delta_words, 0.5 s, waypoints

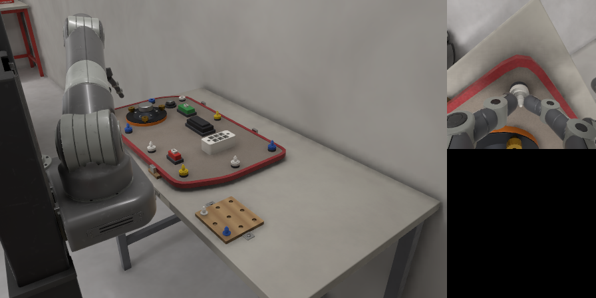R -479 589 1444, 17 98 9, 4 -9 99, 6, tips 0 -17 176, 30 95 176, 0 13 178, -30 95 176. Base. Camera 1516, -1 48 87, 100 2 0

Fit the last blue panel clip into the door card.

R right 5 up 34 near 18 tipright 1 open 15t500494500i500517491m500508499r500517491 B500500500
